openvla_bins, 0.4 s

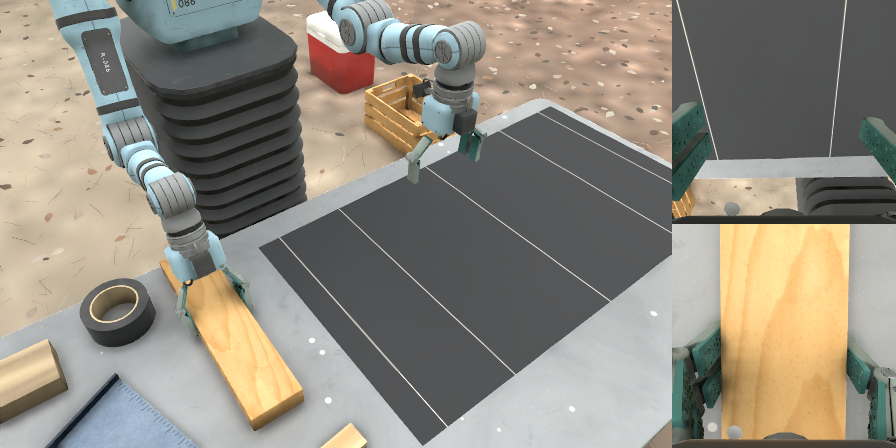R -206 159 922, 23 88 40, -83 40 -39, 89. L 191 -102 951, 2 72 69, -84 39 -39, 120. Camera 772, -2 -72 -69

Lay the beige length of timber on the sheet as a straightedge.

142 91 102 125 106 108 168 111 134 120 115 162 159 255
